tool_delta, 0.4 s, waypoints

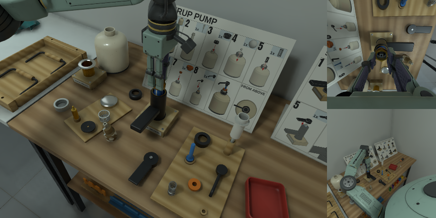R 11 409 496, 1 100 0, -51 0 -86, 29. Camera 589, 4 73 68, 100 -5 0

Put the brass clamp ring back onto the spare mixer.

R499500503500500500471
